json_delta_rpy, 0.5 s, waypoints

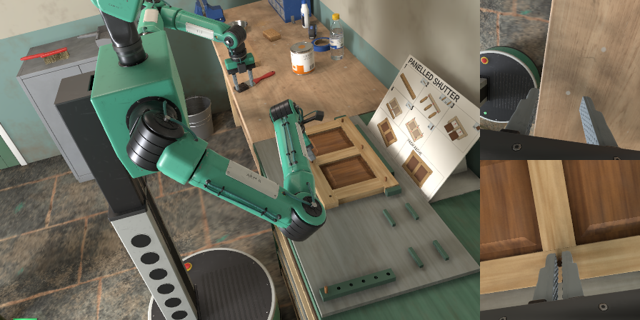R 504 -19 952, 35 0 -94, 0 -100 0, 6. L 376 422 1028, 1 0 -100, 100 1 1, 50. Base. Camera 216 -1058 1870, 4 77 -64, 96 -19 -18

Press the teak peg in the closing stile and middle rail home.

{"right": {"position": {"x": -0.3, "y": 0.2, "z": -8.2}, "grip": 0.20}, "left": {"position": {"x": 0.0, "y": 0.1, "z": 0.0}}}
